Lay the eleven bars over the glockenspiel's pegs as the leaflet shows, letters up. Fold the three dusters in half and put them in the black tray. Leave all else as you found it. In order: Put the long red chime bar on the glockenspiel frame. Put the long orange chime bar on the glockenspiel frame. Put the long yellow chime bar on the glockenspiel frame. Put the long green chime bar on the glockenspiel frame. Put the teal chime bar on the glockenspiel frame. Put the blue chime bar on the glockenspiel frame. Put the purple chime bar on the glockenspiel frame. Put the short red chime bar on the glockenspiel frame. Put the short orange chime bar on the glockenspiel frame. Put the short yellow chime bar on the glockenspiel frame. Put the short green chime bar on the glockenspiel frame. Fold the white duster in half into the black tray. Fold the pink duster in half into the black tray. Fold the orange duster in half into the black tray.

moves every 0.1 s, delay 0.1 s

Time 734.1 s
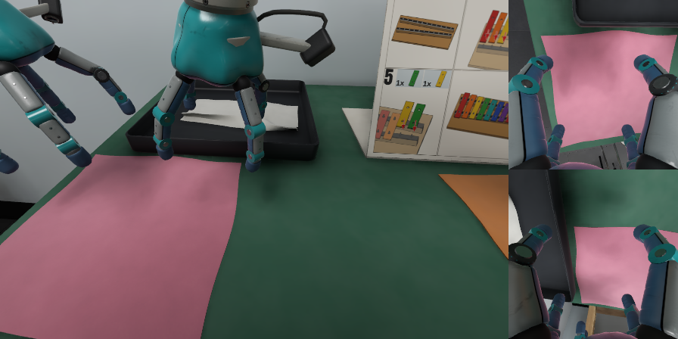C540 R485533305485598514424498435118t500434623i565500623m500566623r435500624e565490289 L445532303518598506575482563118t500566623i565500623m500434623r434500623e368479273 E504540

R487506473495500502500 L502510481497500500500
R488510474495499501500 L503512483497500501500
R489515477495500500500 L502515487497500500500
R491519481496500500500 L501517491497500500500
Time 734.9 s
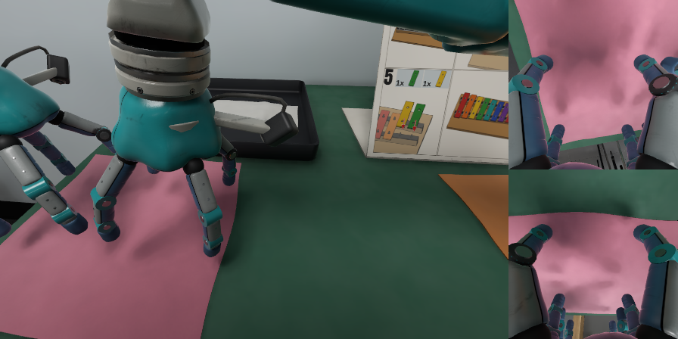C540 R477545288483599501425488435118t500434623i565500623m500566623r435500624e558500284 L446545292517598499575488565118t500566623i565500623m500434623r434500623e368486270 E504540

L500503499
R500500499
hold
hold
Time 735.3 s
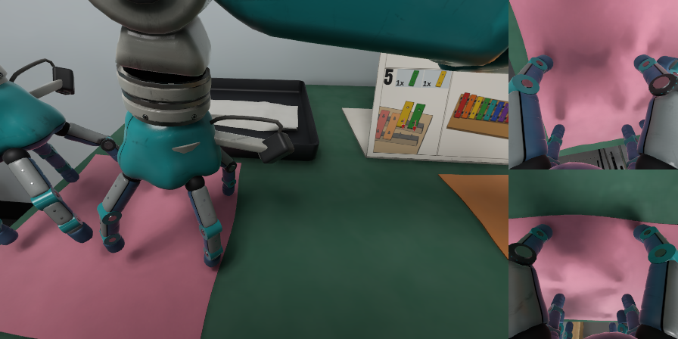C540 R476548287483599501425488435118t500434623i565500623m500566623r435500624e558501284 L446547292517598499575488565118t500566623i565500623m500434623r434500623e368487270 E504540

R498500500 L499501500
R496502500 L497504500
R495502500 L496505500
R496502501 L496504500
hold
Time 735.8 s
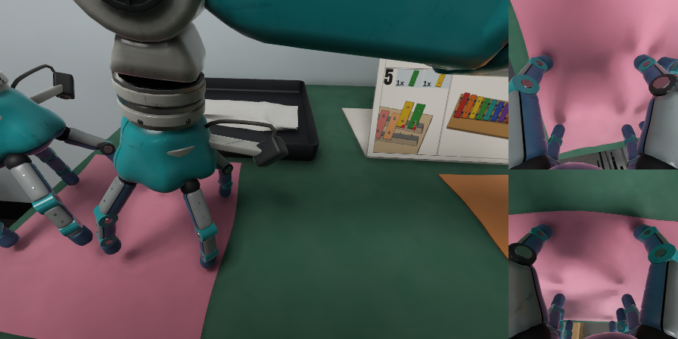C540 R475549287483599501425488435118t500434623i565500623m500566623r435500624e557501283 L445549292517598499575488565118t500566623i565500623m500434623r434500623e368488269 E504540

hold
L500499499
hold
R499499499
R499500499 L500500499
R500501499 L500501499
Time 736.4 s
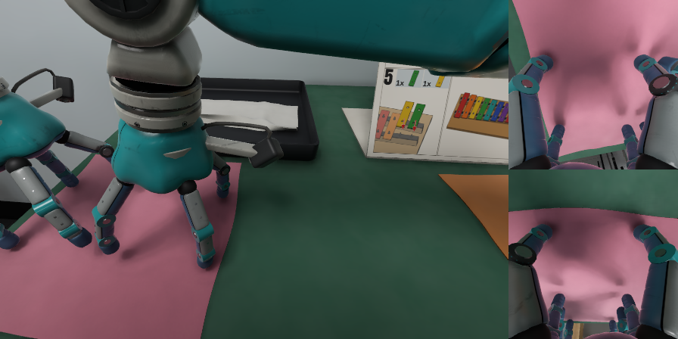C540 R474550288483599501425488435118t500434623i565500623m500566623r435500624e556501283 L444550292517598499575488565118t500566623i565500623m500434623r434500623e367488269 E504540

R500501499 L501501499
R500501500 L501501499
R499502500 L500501500
R499502499 L500502500
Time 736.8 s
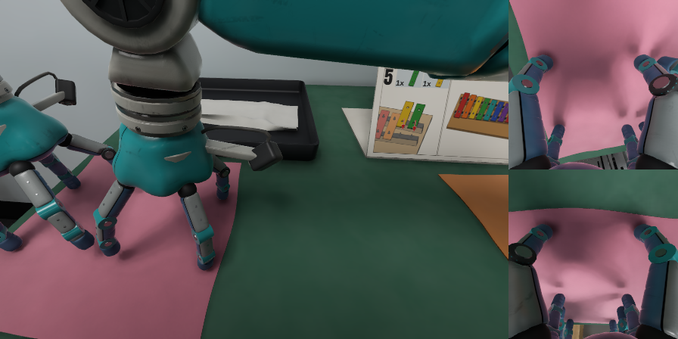C540 R474551288483599501425488435118t500434623i566500623m500566623r435500624e556502283 L444550292517598499575488565118t500566623i565500623m500434623r434500623e368489269 E504540

R500502499
hold
R500502499501500501500
Li501500500
Ri499500501
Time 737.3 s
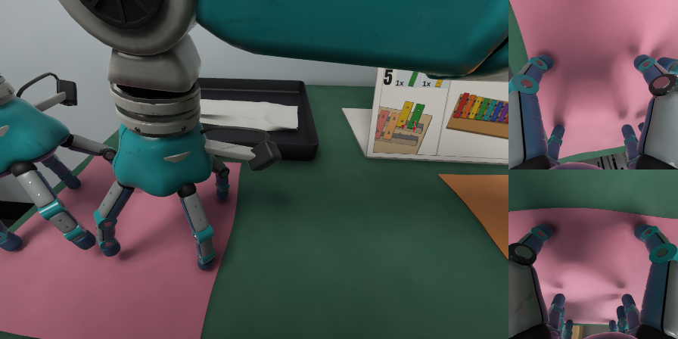C540 R474551288484599501425488435118t500434623i566500623m500566623r435500624e556502283 L444551292517599499575488565118t500566623i565500623m500434623r434500623e368489269 E504540

Rt500500501 Lm500501500
Rt500503501i497500501m500497500r502500500 Lt500497500i498500500m500503500r503500500
Rt500510502i487500503m500488503r511500502 L499501499t500494501i492500502m500509502r509500502
R501502499t500519501i473500502m500475502r524500502 L498501500t500497500i497500500m500504500r503500500
R502502499t500527501i461500500m500465500r535500500 L498501500t500497501i493500502m500508502r505500501
R502502500t500523499i462500498m500470497r530500498 L498502500t500491501i483500502m500517502r513500501
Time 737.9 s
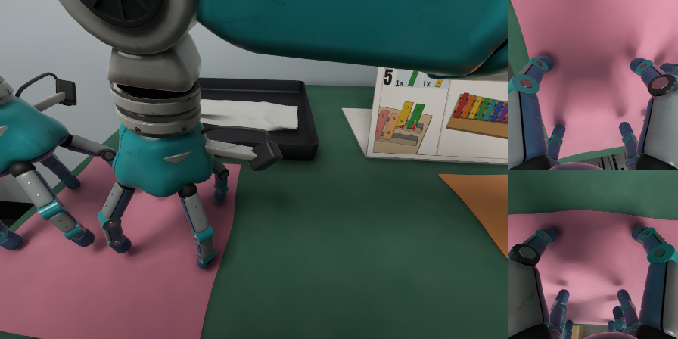C540 R474550287484599501425488435094t500444624i561500624m500551625r449500626e556502283 L444551293517599499575488565112t500561624i564500623m500436623r440500624e368489269 E504540

R501502502t500519497i464500495m500477495r523500495 L497502499t500498500i495500500m500505500r502500499
R501502502t500512496i476500493m500488494r512500494 L497502499t500499499r501500499
Rt500502499i497500498m500501499r499500498 L498502499t500501499i497500500m500504500r497500499
R502499499t500493501i512500502m500513502r487500501 L497502499i496500500m500505500r502500499
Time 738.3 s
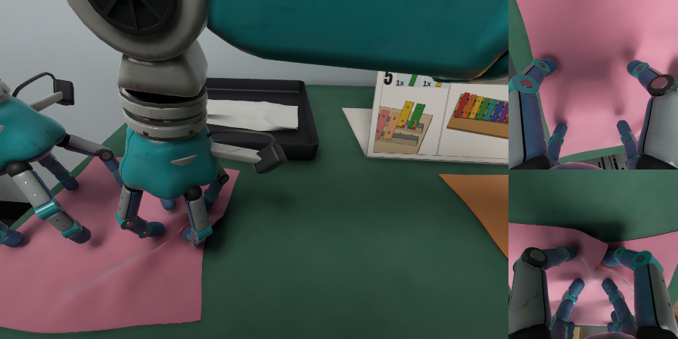C540 R475551288483599501425488435043t500467622i524500619m500524620r476500621e557502283 L443551292517599499575488565105t500558624i560500623m500440623r444500624e367488268 E504540

R502499499t500479502i529500504m500529503r472500503 Lt500497499i495500500m500506500
R502499499t500497501i511500503m500510502r490500502 L497502499t500496499i495500500m500506500r504500499
Rt500491500i512500501m500511500r489500500 L497502499t500496500i494500500m500506500r503500500
R503501500t500496500i509500501r497500500 L497502500i494500500m500507500r504500500
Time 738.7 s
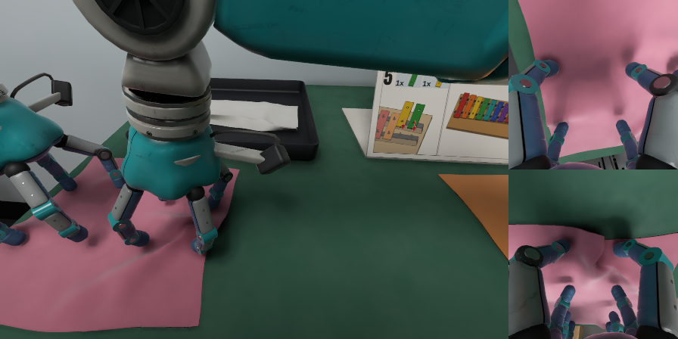C540 R476551288483598502425488435072t500457623i539500623m500542623r458500623e558502283 L442551293517599499575488565097t500554623i557500623m500444622r448500623e367488268 E504540

R503501500t500491500i515500500m500507500r493500500 L497501500t500498501i494500501m500507501
R503501500t500495500i514500500m500503500r497500500 L497501499t500498500i493500501m500507501r505500500
R503501499t500496500i514500500m500501500 L498501499t500498500i493500501m500507501
R503502499t500502500i506500501m500497500r503500500 L498502499t500503499r505500500
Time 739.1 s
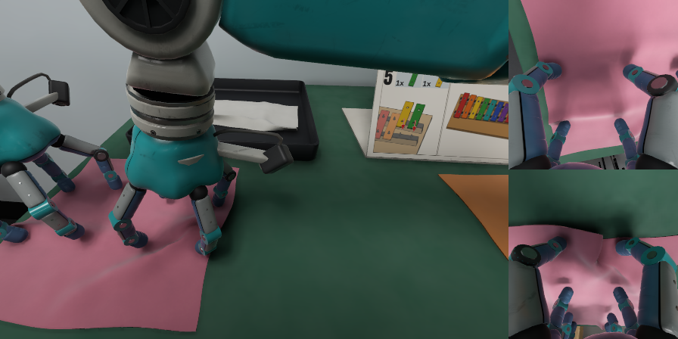C540 R477551288483598502425488435083t500451623i544500623m500547623r453500623e559502283 L441551293517599499575488564090t500551623i554500623m500448623r452500623e366487267 E504540

R503503499t500508499i489500499m500489499r511500499 L497502499t500503500m500506500
R504503499t500517498i476500495m500477496r523500496 Lt500503500i491500500r505500500
Rt500525495i466500490m500468491r532500491 L498502500i495500500m500506500
R502501499t500524494i469500489m500471490r529500490 L497502500i491500500m500506500r505500500
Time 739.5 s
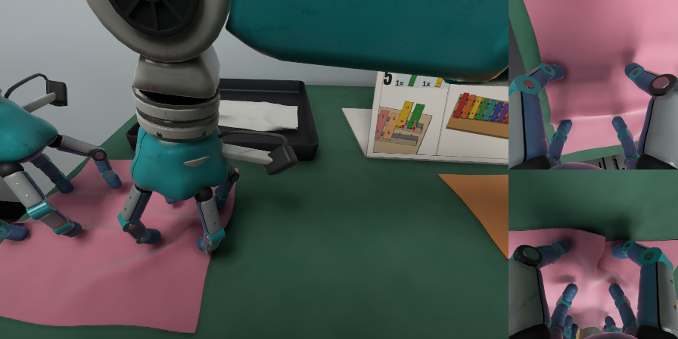C540 R478551288483599502425488435060t500459622i531500621m500533622r467500622e559503283 L441551293517599499575488564091t500555623i551500623m500451623r456500623e366487267 E504540

R501501498t500496502i514500504m500511503r488500503 Li493500500
R502500499t500489504i522500508m500518507r482500507 L497501498i491500501m500506501r505500500
Ri524500508m500521507r479500507 L498501499i494500501m500505501
R503500501t500493502i509500502m500507502r493500502 L498502499i491500500m500509500r505500500
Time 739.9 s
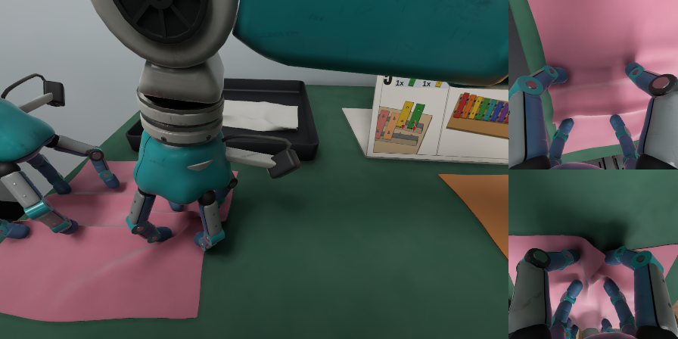C540 R478552287482598502425488435049t500469622i528500622m500531623r468500623e560503283 L440551293517599499575488565087t500555623i546500623m500455623r461500623e365487266 E504540

R504502501i507500502 L498502499t500493500i495500500m500505500r504500499
Rt500497501i503500501r501500500 L497502499t500486499i486500498m500514498r512500497
R504503500t500505499i492500498m500489497r511500497 Lt500490500i494500500m500506500r504500500
R505503500t500513496i482500494m500479493r521500493 L498501500t500488500i489500501m500508501r503500501
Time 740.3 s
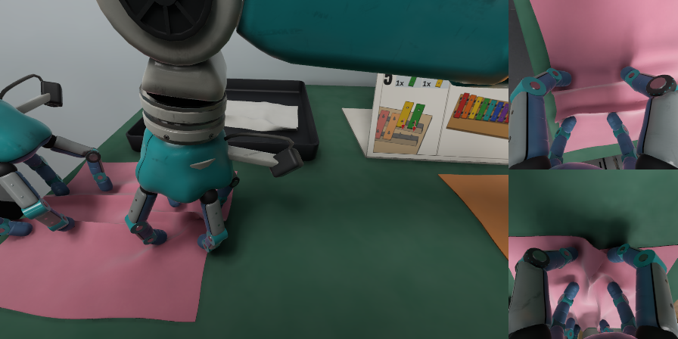C540 R479552287482598502425488435051t500469622i530500622m500534623r466500623e561503283 L439551293517599499575488565067t500544623i538500622m500464622r469500621e365486265 E504540

Rt500519493i473500488m500470487r530500487 Lt500488500i496500501r500500501
R502502498t500517493i476500489m500475489r525500489 L498501499t500488500i496500501m500504501r503500501
R501500499t500513495i483500493m500484493r516500493 Lt500489500i495500500m500505500r504500500
R502500499t500505500i494500500m500495500r504500500 L498501498t500495500m500505500r504500500
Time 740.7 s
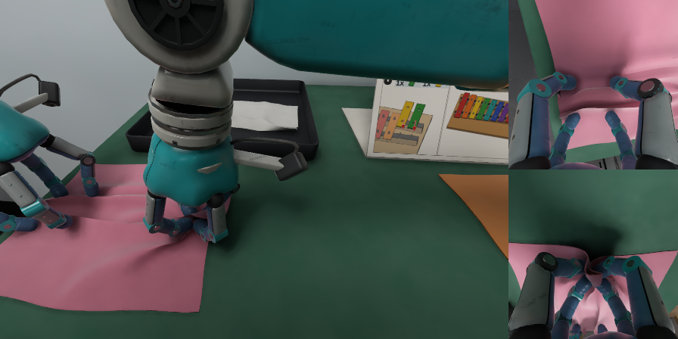C540 R480553287483599502425488435010t500487616i509500614m500510614r491500614e562503283 L438551293517599499575488565052t500533623i534500623m500467623r470500623e364486265 E504540

R502501499t500499504i498500503m500499503r500500503 L498502498t500495500i495500500m500505500r504500500
R502502500t500498504i499500502m500500502r499500503 L498502499t500495500i495500500m500505500r505500500
R502502500t500498503i500500502m500501502r498500503 L498501499m500505500
R503502500m500500501r499500502 L498501500t500495500i492500500m500505500r505500500
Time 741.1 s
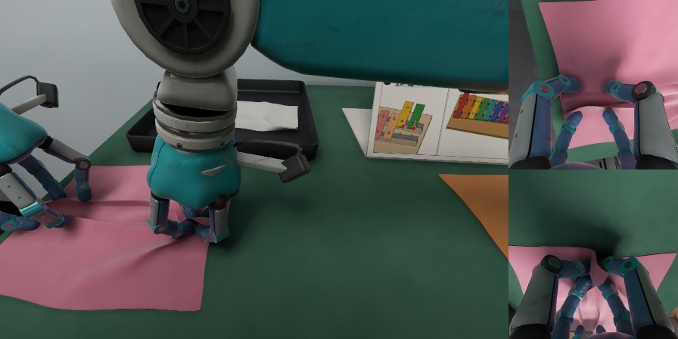C540 R481553287482598502425488435009t500488618i510500618m500511618r490500618e563504283 L437552293517599499575488565041t500526623i529500623m500472623r474500623e364486264 E504540

R503502500t500497503i500500502m500501502r498500502 L498501500t500495500i496500500m500505500r504500500
R503503500t500498503i499500501m500499501r500500501 L498502500t500495500i493500500m500505500r505500500
R504503500t500503499i491500496m500492496r508500496 L498501500t500496500i496500500m500505500
Rt500509496i484500491m500484491r516500491 L497501501t500495500i496500500r505500500
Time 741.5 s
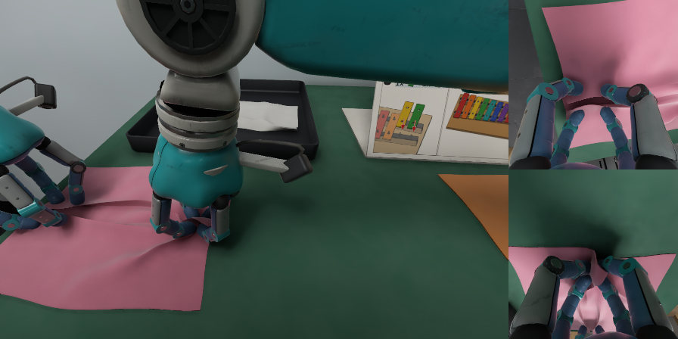C540 R481553287482598502425488435009t500489619i510500619m500512619r489500619e563504283 L437552293517599499575488565030t500520623i524500623m500476623r480500623e363485264 E504540

R505504500t500511494i481500488m500481488r518500489 Li496500500m500505500
R505503500r517500489 L498502500t500495500i496500500m500504500r505500500
R505503500t500510494i481500487m500481488 L498501500m500504500
Rt500510494 L497501501t500495500i493500501m500504500r505500500
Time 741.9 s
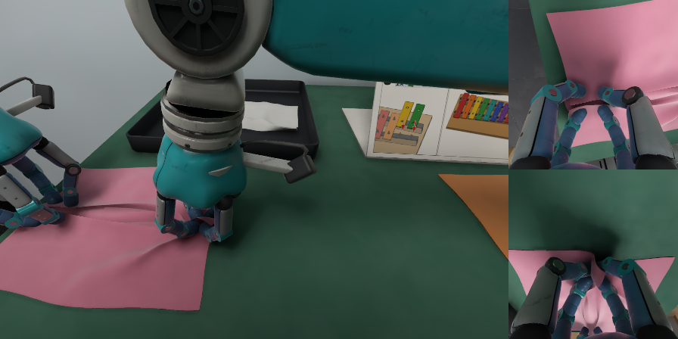C540 R482553287482598502425487435005t500491618i508500619m500510618r492500618e564504283 L436552293517598499575488565022t500515623i520500622m500480623r484500623e363485263 E504540

R505503500 Li497500501m500504501r504500500
L497502500t500495500i493500501m500508501r505500500
R505503500 Lm500505500
R505504500 Lt500494500i494500500m500501500r506500500
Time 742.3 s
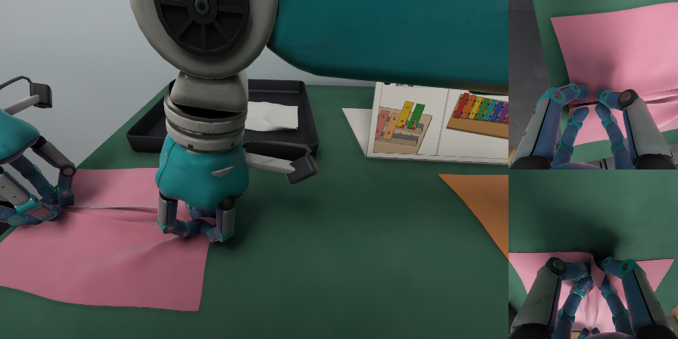C540 R482553287482598502425487435005t500491618i508500619m500510619r492500618e565504283 L435552293517598499575487565015t500512624i516500624m500484624r488500624e362485263 E504540

R505503500 L498502500t500493499i498500499m500500499r506500499
Lt500496499r507500499
R504504500 Lt500499498
Lt500489494i485500493m500514494r514500492
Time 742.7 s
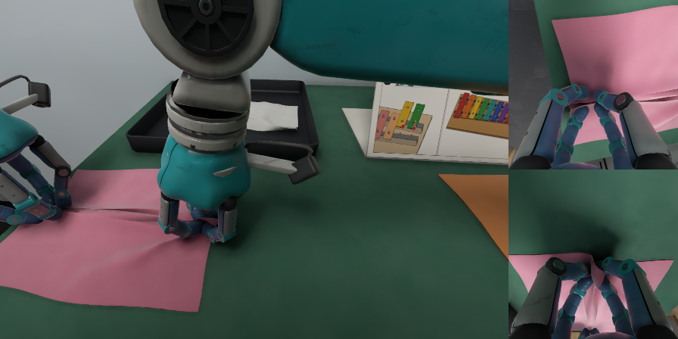C540 R482553287481598502425487435005t500492618i508500619m500510619r492500618e565504283 L435551293518598499575487564014t500510625i516500624m500483624r490500625e362484263 E504540

R504503500 L498502500t500481489i475500485m500524486r524500483
Lt500477485i468500478m500530480r531500476
Li472500480
L498502500i475500482m500525483
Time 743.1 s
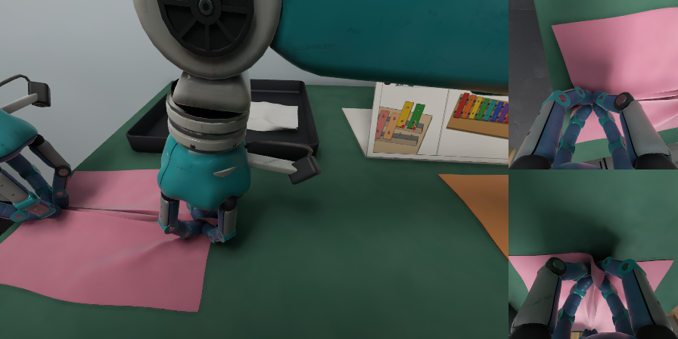C540 R482553287482598502425487435005t500492618i508500619m500510619r492500618e565504283 L435551293518598499575487564006t500508623i509500621m500489621r492500624e362484262 E504540

Lr529500477
L498502499
hold
Rr517500489
L498501499
Ri481500487
Rt500510494
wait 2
R504502500i480500487 L498500499
R504499500 L498498499
R504497500 L498497499
R502494500m500481488 L498495499
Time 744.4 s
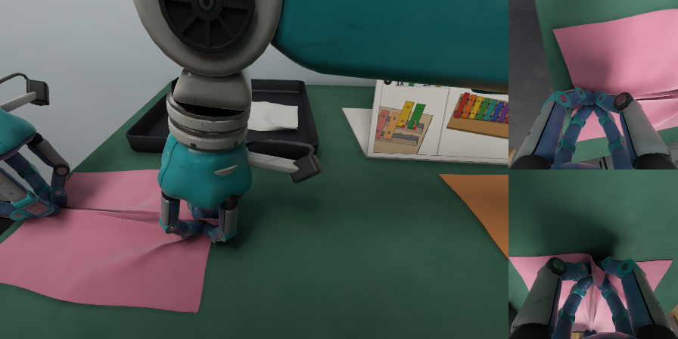C540 R483553287482598502425487435005t500492619i509500620m500510619r492500618e565504283 L435551293518598499575487565004t500507623i509500621m500490621r492500624e362484262 E504540

R502491500t500511494 L497493500
R502490500 L497492500t500481487r526500479
R502490500i479500486 L498491500
R502490500t500511493m500480487r518500488 L498491500
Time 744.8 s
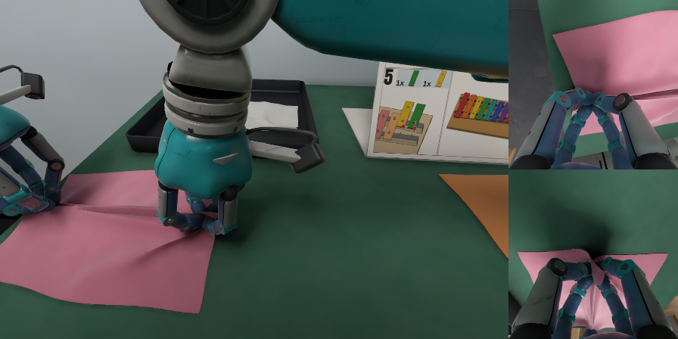C540 R483550287482598502425487435005t500492619i509500620m500510619r492500619e565503284 L435548293518598498575487565002t500506622i508500621m500490621r494500623e362483262 E504540

R502490500t500512493 L498491500
R502491500 L498492500
R502494500i478500485
Rt500512492m500479486r519500487
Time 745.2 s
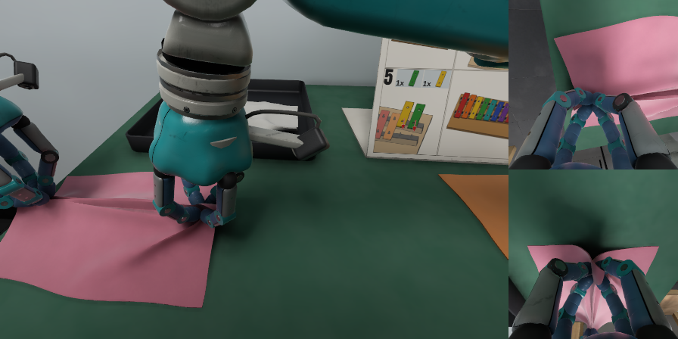C540 R483546287482598502425488435004t500492620i509500620m500510620r492500619e565501284 L435545293518598498575487565002t500506623i508500621m500490621r494500623e362481262 E504540

hold
L498498500
R501498500
R500495500 L499495500
R500490500 L499492500
R500485500 L500486500
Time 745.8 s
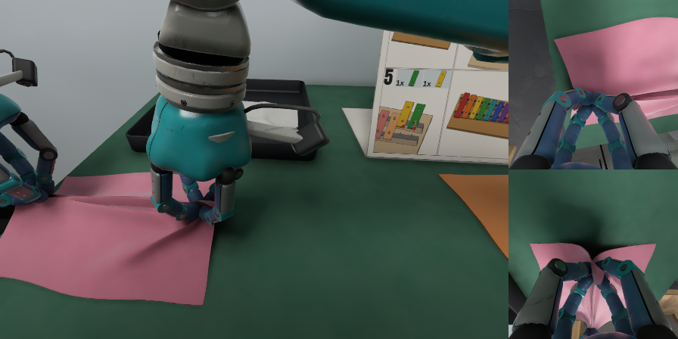C540 R483545287483598502425488435004t500492620i508500620m500510620r492500619e565500285 L435544293518598498575488565002t500506623i508500621m500490621r494500623e362481263 E504540

R499480500 L501481500
R500474500 L501474500
R501469500 L501469500
R502468501 L502468501
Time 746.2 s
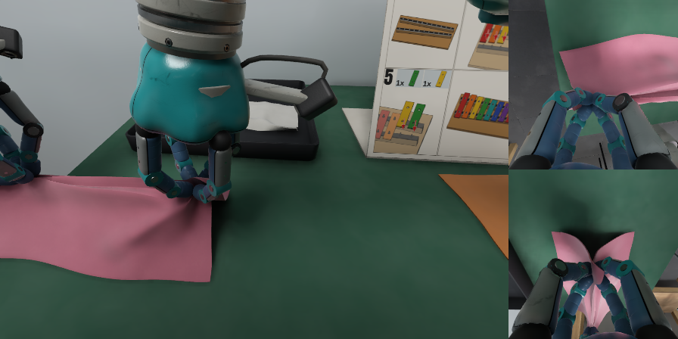C540 R483536287483598502425488435004t500492620i508500620m500509620r492500619e564497286 L436536293517598499575488565002t500506623i508500621m500490621r494500623e361477263 E504540

R503468502 L503469502
R506469507 L506470506
R509473511501500499500 L509473511501500500500
R513477516502500499500 L513477515503500500500
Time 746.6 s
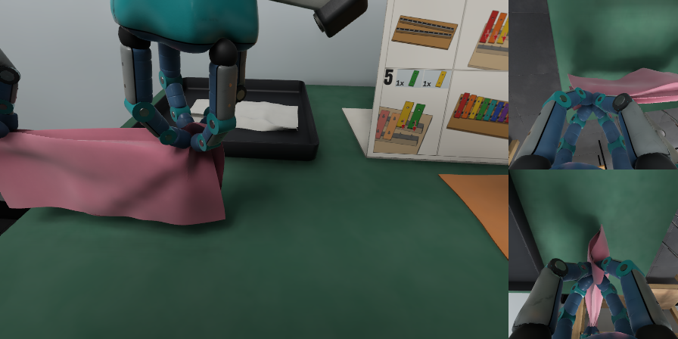C540 R485523290483599502425488435004t500492620i508500620m500510620r492500619e564489289 L438523295517598499575487565002t500506623i509500621m500490621r494500622e362471265 E504540

R515481519504500500500 L515481518504500500500
R516486521504500500500 L516486520504500500500
R517490523505500499500 L517490522504500500500
R518493524505500499500 L517494522505500500500
